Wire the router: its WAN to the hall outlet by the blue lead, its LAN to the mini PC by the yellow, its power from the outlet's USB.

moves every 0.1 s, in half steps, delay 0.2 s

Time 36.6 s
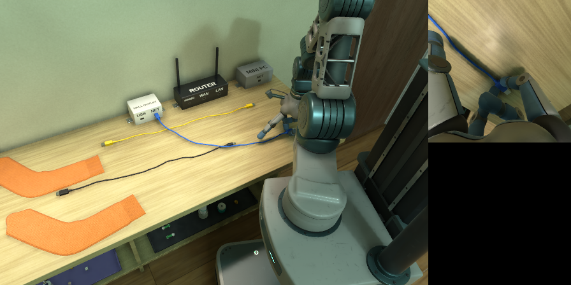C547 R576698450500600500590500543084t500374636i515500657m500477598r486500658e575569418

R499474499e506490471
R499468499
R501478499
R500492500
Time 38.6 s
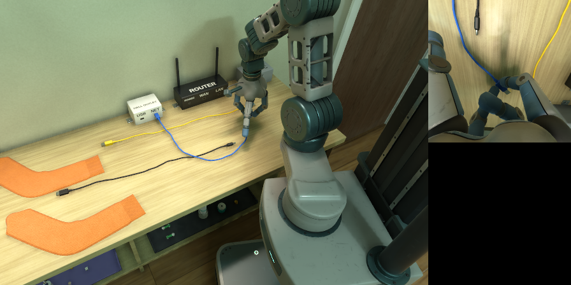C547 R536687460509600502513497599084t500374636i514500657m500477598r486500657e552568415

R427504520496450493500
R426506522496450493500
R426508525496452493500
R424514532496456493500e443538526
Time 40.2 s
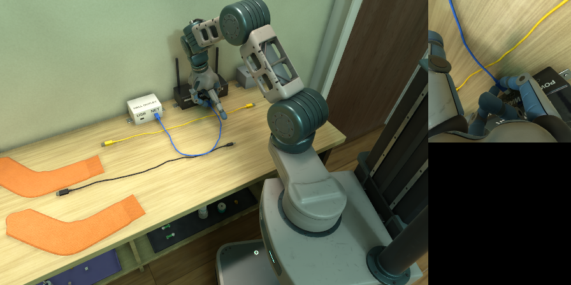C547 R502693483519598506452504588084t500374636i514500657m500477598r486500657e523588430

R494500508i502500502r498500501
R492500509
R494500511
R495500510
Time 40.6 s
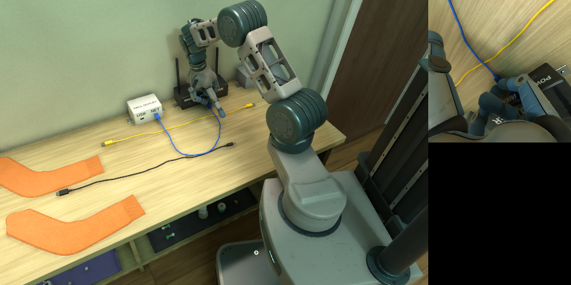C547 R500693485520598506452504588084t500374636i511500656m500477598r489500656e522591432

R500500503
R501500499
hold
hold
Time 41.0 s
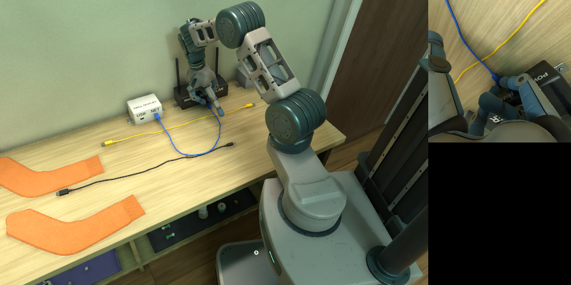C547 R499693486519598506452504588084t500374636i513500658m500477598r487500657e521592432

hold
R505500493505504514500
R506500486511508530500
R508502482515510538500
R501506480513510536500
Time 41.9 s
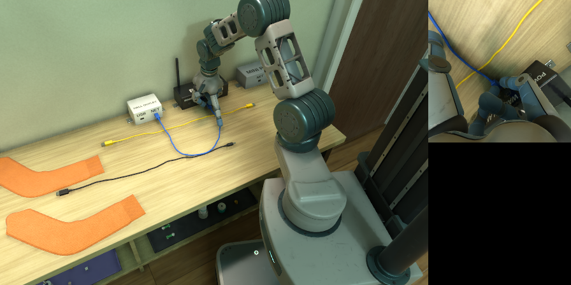C547 R500695482494598516461483590084t500374636i513500658m500477598r487500657e534582429

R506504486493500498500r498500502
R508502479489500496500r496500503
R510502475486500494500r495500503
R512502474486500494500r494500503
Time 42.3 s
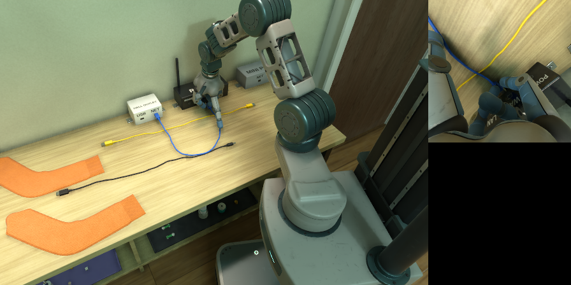C547 R501696481494599514461485591084t500374636i513500658m500477598r488500657e535582429

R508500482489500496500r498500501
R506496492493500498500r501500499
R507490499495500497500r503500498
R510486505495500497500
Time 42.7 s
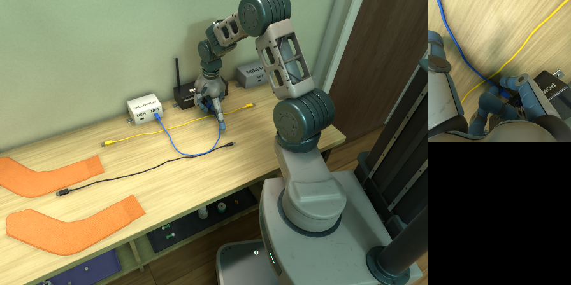C547 R502696476497600506460494592084t500374636i513500658m500477598r483500660e534582429

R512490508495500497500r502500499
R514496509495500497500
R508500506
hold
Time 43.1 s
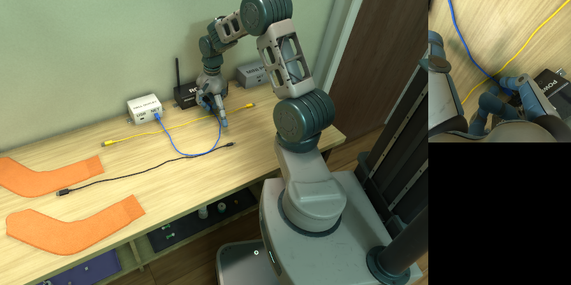C547 R505694477499600502460498592084t500374636i513500658m500477598r485500658e535582430

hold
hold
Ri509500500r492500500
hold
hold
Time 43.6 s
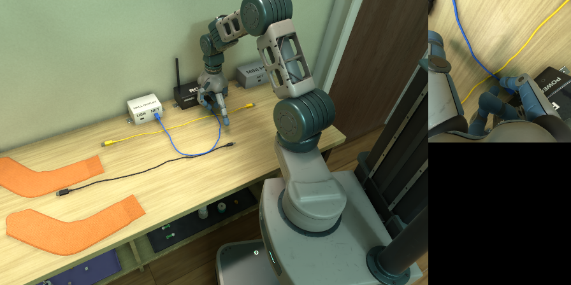C547 R506694478500600501460500592084t500374636i515500658m500477598r485500658e536582431

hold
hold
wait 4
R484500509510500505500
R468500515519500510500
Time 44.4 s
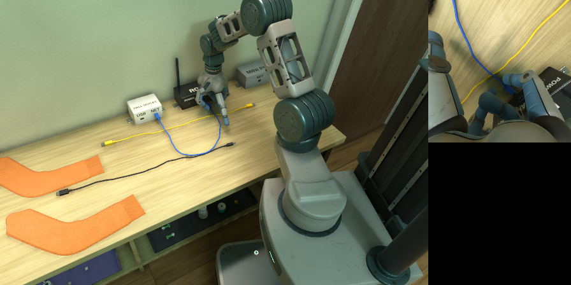C547 R506694478500600501460500592084t500374636i522500658m500477598r478500658e536582431

R462502515523500511500
R469506514522500510500
R482510510515500505500
R493512504
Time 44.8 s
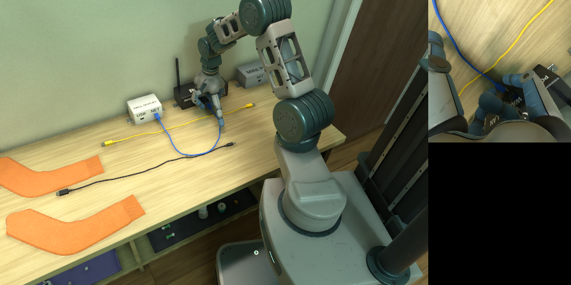C547 R499695481494599514461485591084t500374636i522500658m500477598r478500658e534581428

R499510501501500501500
R500510500r498500500
R500510497r497500501
R501508492r495500502
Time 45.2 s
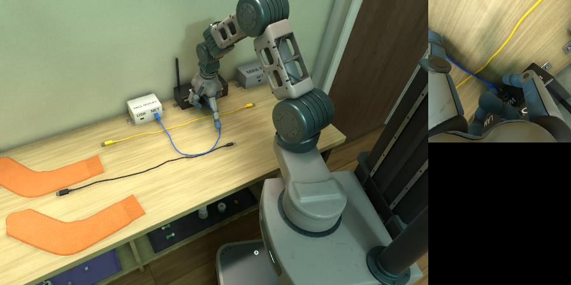C547 R498696482492598519461480590084t500374636i522500658m500477598r480500657e533582428

R504508483493498498500r493500504
R510508475485500495500r493500505
R513508472481500493500
R512506474483500493500r492500504
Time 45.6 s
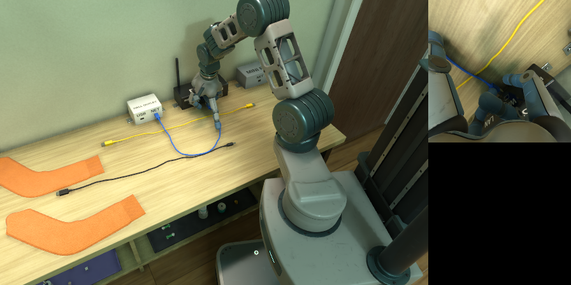C547 R498696481493598518461481590084t500374636i522500658m500477598r479500656e533581428

R510504481486500494500
R506496492490500498500r501500499
R510488499493500498500r504500498
R515482508492500497500r505500497
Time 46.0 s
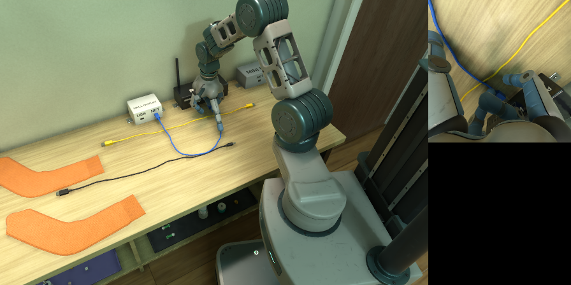C547 R501697475498600506460494591084t500374636i522500658m500477598r472500661e533582429

R521486511492500497500
R523496514
R518500511
R504500504499500499500
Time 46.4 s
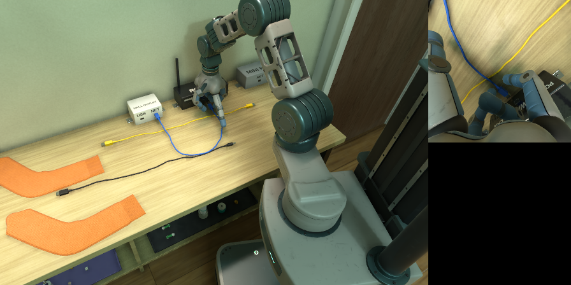C547 R504694477500600501460499592084t500374636i522500658m500477598r477500658e535582431

hold
R500500500
hold
hold
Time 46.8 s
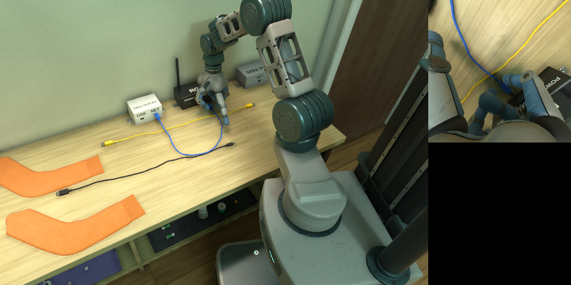C547 R505694478500600500460500592084t500374636i522500658m500477598r478500658e535583431

R497502508508500503500e511500498
R495502518515500508500e514496495
R497504521518500508500
R494508521518500508500
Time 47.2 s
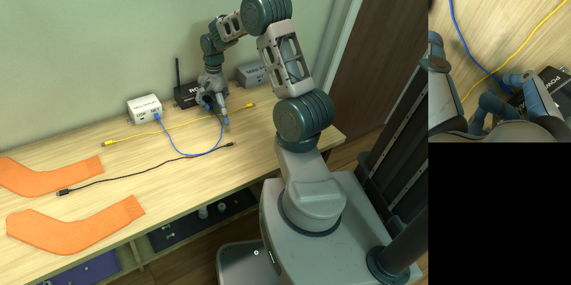C547 R505694479500600502460498592084t500374636i522500658m500477598r478500658e536583431

R496514514512500505500
R501516504
R500516500
R499512499
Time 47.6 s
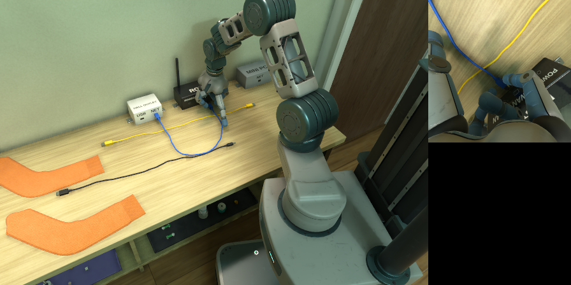C547 R505696483494599514461485591084t500374636i522500658m500477598r478500658e537582431

R500506500
hold
hold
Ri492500500r509500500
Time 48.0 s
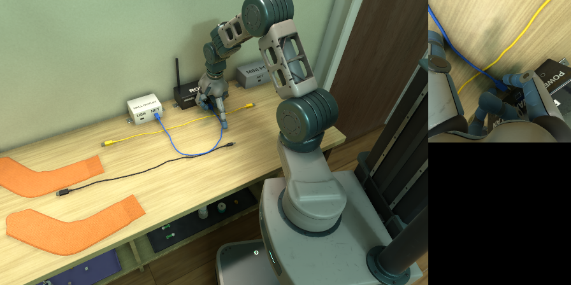C547 R504699483494599514461485591084t500374636i522500658m500477598r478500658e537583431

hold
Ri490500500
Ri490500500
Ri490500499r503500499
Ri489500497r505500498
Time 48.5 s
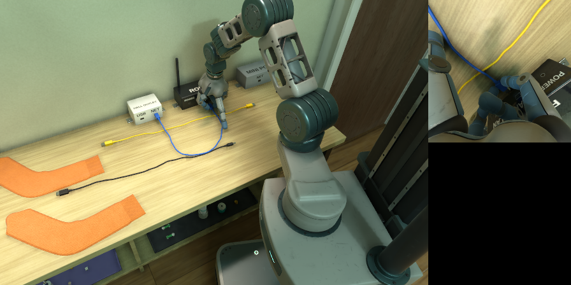C547 R504698483494599514461485591084t500374636i515500658m500477598r485500658e537583431

Ri491500495r508500497
Ri497500496r511500495
Ri504500499r514500493
Ri508500500r516500492
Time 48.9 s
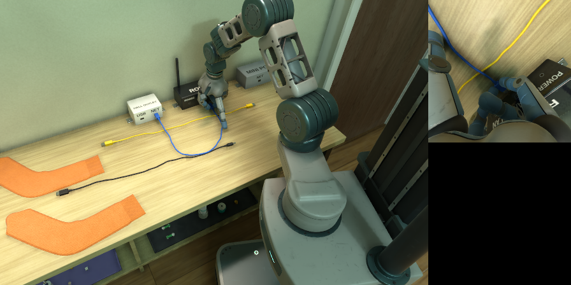C547 R504698483494599514460485591084t500374636i512500659m500477598r483500659e537583431

Ri507500499r516500492
Ri502500498r513500493
Ri494500496r506500496
Ri489500496r499500500
